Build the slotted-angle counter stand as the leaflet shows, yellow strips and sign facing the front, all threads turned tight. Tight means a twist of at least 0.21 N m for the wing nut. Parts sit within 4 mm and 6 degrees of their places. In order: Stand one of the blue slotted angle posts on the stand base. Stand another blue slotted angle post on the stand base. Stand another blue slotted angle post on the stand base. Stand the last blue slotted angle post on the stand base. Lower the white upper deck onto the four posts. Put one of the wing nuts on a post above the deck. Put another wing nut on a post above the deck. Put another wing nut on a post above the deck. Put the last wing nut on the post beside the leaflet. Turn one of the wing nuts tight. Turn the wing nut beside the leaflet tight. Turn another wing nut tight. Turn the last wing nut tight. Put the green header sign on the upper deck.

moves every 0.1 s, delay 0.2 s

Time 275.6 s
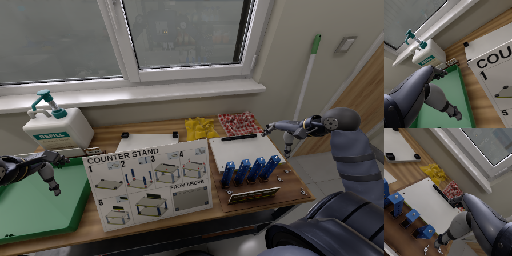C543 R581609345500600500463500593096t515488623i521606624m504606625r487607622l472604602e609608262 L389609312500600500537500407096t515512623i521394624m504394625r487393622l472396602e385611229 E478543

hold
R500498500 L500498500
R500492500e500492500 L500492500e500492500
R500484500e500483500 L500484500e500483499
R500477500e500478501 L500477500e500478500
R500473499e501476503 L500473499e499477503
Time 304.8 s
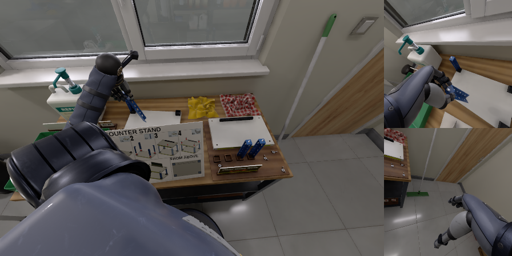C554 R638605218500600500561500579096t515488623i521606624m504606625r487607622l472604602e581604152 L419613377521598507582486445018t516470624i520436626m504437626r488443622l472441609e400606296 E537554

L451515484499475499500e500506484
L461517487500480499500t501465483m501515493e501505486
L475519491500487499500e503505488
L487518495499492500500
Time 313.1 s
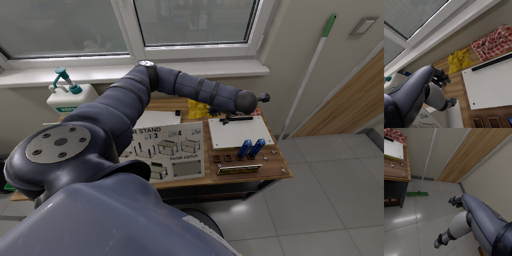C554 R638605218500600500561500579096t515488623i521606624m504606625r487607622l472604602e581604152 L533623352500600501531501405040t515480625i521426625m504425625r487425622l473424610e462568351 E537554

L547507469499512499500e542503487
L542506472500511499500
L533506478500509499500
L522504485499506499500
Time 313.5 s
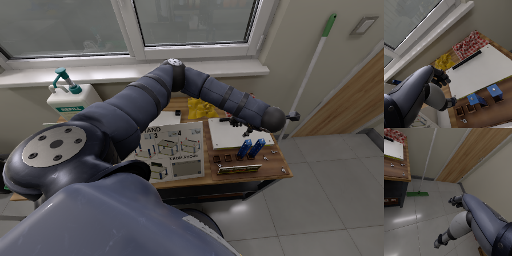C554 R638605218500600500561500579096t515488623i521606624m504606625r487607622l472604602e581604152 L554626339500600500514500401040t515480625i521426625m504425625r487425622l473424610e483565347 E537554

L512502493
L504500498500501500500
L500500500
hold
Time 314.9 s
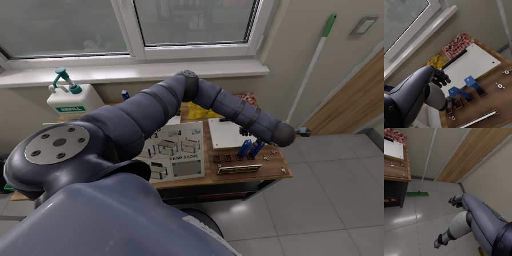C554 R638605218500600500561500579096t515488623i521606624m504606625r487607622l472604602e581604152 L563635333500600500506500400040t515480625i521426625m504425625r487425622l473424610e493570341 E537554

L500503500
L499501500
hold
Lt500494500i500504500m500504500r500505500l500503500
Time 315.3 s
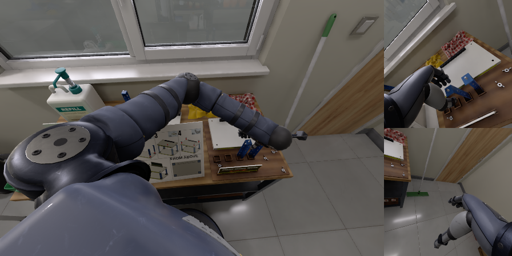C554 R638605218500600500561500579096t515488623i521606624m504606625r487607622l472604602e581604152 L563639333500600500506500400040t515480625i521426625m504425625r487425622l473424610e493572341 E537554

Li500505500m500505500
Lt500494500m500505500r500505500l500503500
Lt500495500i500505500m500505500r500505500l500504500
Lt500495500i500505500m500505500r500505500l500504500
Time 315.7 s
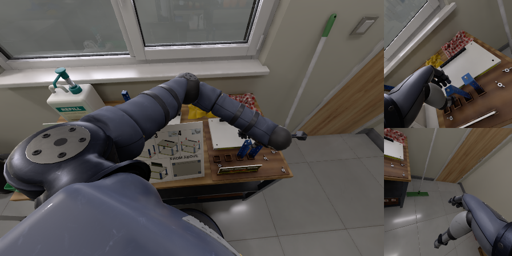C554 R638605218500600500561500579096t515488623i521606624m504606625r487607622l472604602e581604152 L563639333500600500506500400031t515475625i521429625m504429625r488429622l473426610e493572341 E537554

Lt500495500m500505500r500505500l500504500
Lt499495500i500505500m500505500r500505500l500505500
L500500500t500493498i500503499m500502499r500505500l500507500
Lt502477492i500511497m500505498
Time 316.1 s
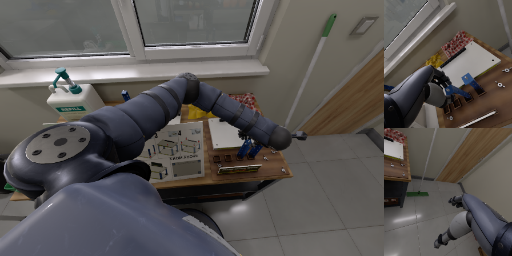C554 R638605218500600500561500579096t515488623i521606624m504606625r487607622l472604602e581604152 L563639333500600500506500400023t515472625i521434625m504434626r488435622l473431610e493572341 E537554

Lt504463483i500518493m501509496
Lt505461480i499522492m501512495
Lt505462481i499523491m501514495r500501500l500502500
Li499524491
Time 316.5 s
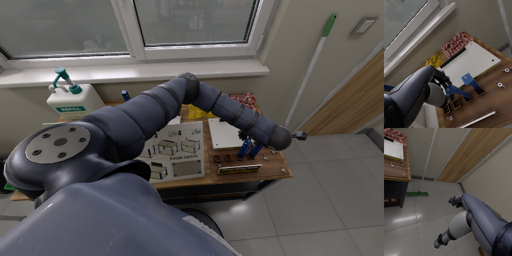C554 R638605218500600500561500579096t515488623i521606624m504606625r487607622l472604602e581604152 L563639333500600500506500400019t516468624i521434625m504434626r488439622l473437610e493572341 E537554

Lm500514494
hold
L500499500
L500495500
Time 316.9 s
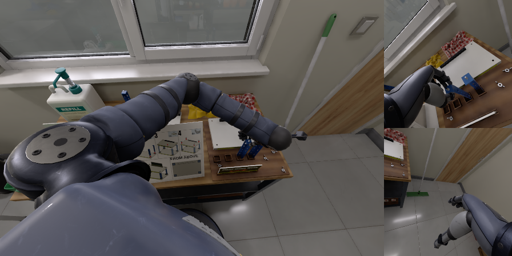C554 R638605218500600500561500579096t515488623i521606624m504606625r487607622l472604602e581604152 L563639333500600500506500400019t516467624i522434626m504433626r488440622l472439610e493572341 E537554

L500489500
L499479501
L496471503
L490467510499501501500
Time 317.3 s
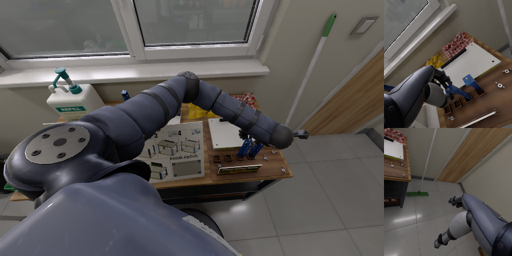C554 R638605218500600500561500579096t515488623i521606624m504606625r487607622l472604602e581604152 L563636333500600500506500400019t516467624i522434626m504434625r488440622l472439610e493571341 E537554

L483467517e479478514
L474473527498501502500e470479516
L467481534497502502500e458485517
L461490539497502503500e453489515
